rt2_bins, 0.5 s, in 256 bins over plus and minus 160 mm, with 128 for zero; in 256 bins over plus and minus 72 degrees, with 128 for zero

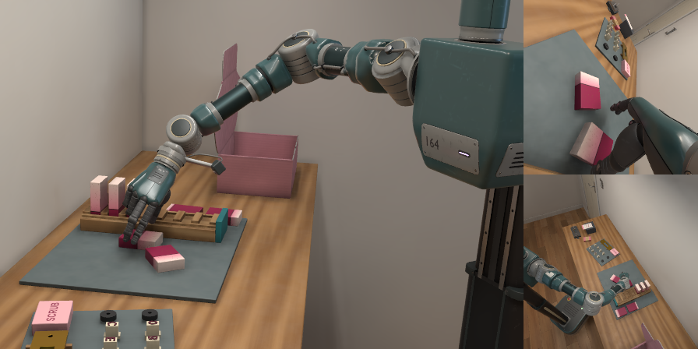R 453 -509 57, 27 -22 -94, 64 77 0, 96, tips 15 -12 123, 23 106 124, 7 106 125, -10 40 66, -21 40 59. Base. Camera 877 854 592, -44 -85 -28, -89 45 5

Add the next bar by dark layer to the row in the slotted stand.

0 128 127 111 128 128 128 0 128 128 128 128 128 128 128 128 128 128 128 128 128 128 128 128 128 128
